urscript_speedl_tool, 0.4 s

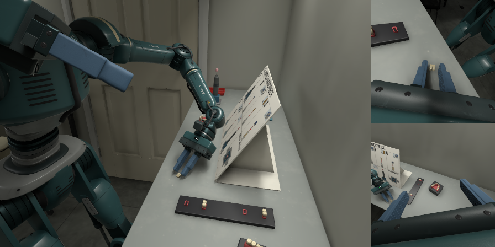R -85 83 296, 82 56 13, 29 -21 -93, 110. L -18 484 629, -56 60 -58, -72 0 70, 23. Base. Camera 504, 0 45 89, 100 1 0

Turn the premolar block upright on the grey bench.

speedl(in_tool([0.000, 0.000, 0.000, 0.00, 0.00, 0.00]), a=5) # right
rq_move(0) # right
speedl(in_tool([-0.001, 0.001, 0.011, 0.00, 0.00, 0.00]), a=5) # left
rq_move(201) # left
set_base([0.000, 0.000, 0.000])
